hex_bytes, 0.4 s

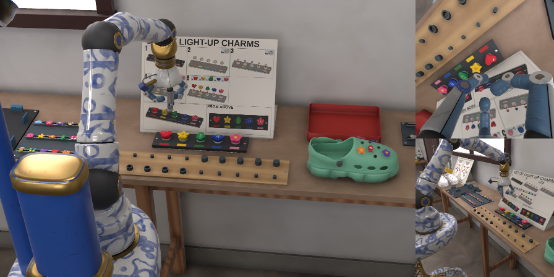R -165 1117 1739, -1 100 -1, -27 0 96, 10, tips 0 0 147, 16 9 108, -17 10 108. Base. Camera 1236, -3 58 82, 100 4 0

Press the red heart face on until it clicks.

6337437737FE8014D2EE3800800800800800800800800800800800800
